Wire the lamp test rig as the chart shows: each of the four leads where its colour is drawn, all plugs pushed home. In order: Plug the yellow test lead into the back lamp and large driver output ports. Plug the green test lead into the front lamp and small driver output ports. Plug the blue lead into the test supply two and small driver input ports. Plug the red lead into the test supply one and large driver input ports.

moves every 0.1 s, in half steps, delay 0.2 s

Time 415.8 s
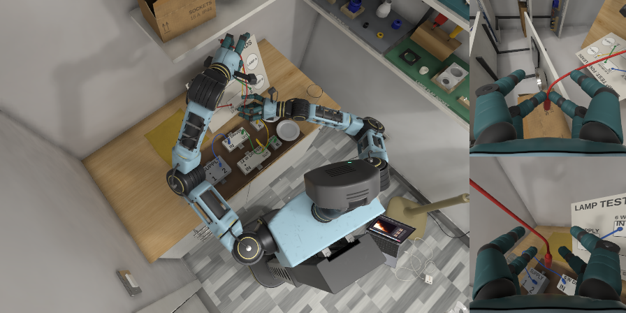C569 R513732391402515515520540589067t519459631i519541631m481525631r481474631e639744369 L506648387532534589481594471066t519541631i519459631m481491627r481509627e468696307

hold
hold
hold
hold
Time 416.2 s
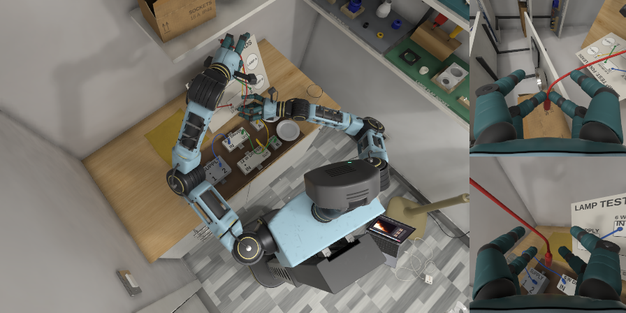C569 R513732391402515515520540589067t519459631i519541631m481525631r481474631e639744369 L506648387532534589481594471066t519541631i519459631m481491627r481509627e468696307

hold
hold
hold
hold
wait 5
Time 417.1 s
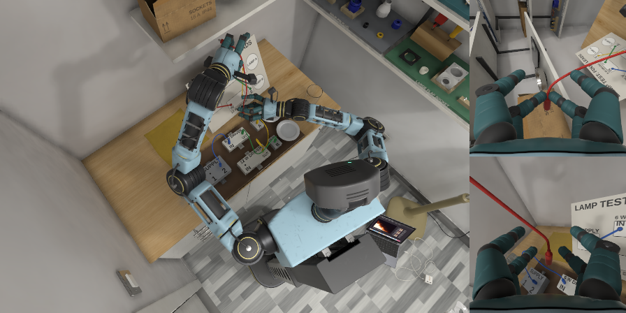C569 R513732391402515515520540589067t519459631i519541631m481525631r481474631e639744369 L506648387532534589481594471066t519541631i519459631m481491627r481509627e468696307

hold
hold
hold
hold
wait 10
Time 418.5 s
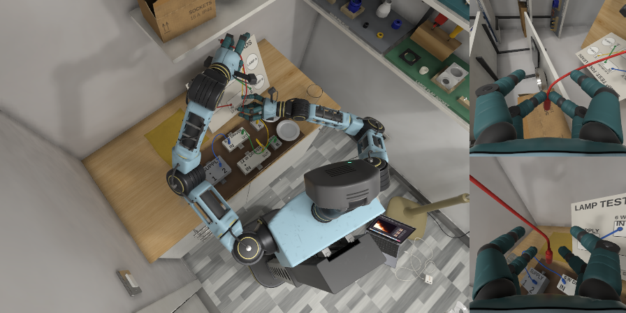C569 R513732391402515515520540589067t519459631i519541631m481525631r481474631e639744369 L506648387532534589481594471066t519541631i519459631m481491627r481509627e468696307

hold
hold
hold
hold
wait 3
